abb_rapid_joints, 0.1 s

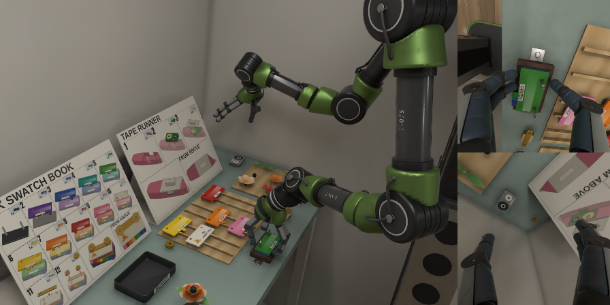R joints -2 15 88 -35 -103 -53, 617 -268 1032, 43 -4 -90, 53 82 22, 126, tips 0 -75 146, 12 74 147, -12 74 147. L joints -35 -26 101 -35 -48 -122, 308 119 857, 0 0 -100, 100 9 1, 52, tips 0 35 145, 12 -34 146, -12 -35 146. Torso joints 816. Base. Camera -7 1119 1675, 37 -81 -46, -88 -46 9
T_ROB_R: MoveAbsJ [-2.4,15.1,88.4,-34.9,-102.8,-52.7], vmax, fine, tool0;
T_ROB_R: g_MoveTo 126.1;
T_ROB_R: Set_thumb [0.0,-74.9,145.6];
T_ROB_R: Set_index [11.5,73.7,146.7];
T_ROB_R: Set_middle [-11.5,73.7,146.7];
T_ROB_L: MoveAbsJ [-35.2,-26.1,101.1,-34.7,-47.7,-122.4], vmax, fine, tool0;
T_ROB_L: g_MoveTo 52.5;
T_ROB_L: Set_thumb [0.0,35.1,145.2];
T_ROB_L: Set_index [11.5,-34.2,146.5];
T_ROB_L: Set_middle [-11.5,-34.8,146.4];
Set_torso [816.2];
Set_base [0.0,0.0,0.0];

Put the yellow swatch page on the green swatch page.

T_ROB_R: Set_thumb [0.0,-74.8,145.6];
T_ROB_R: Set_index [11.5,73.6,146.8];
T_ROB_R: Set_middle [-11.5,73.6,146.8];
T_ROB_L: MoveAbsJ [-34.9,-27.2,106.5,-32.5,-51.0,-125.8], vmax, fine, tool0;
T_ROB_L: g_MoveTo 53.0;
T_ROB_L: Set_thumb [0.0,34.8,145.2];
T_ROB_L: Set_index [11.5,-34.9,146.5];
T_ROB_L: Set_middle [-11.5,-35.3,146.5];
Set_base [-0.1,0.2,0.0];
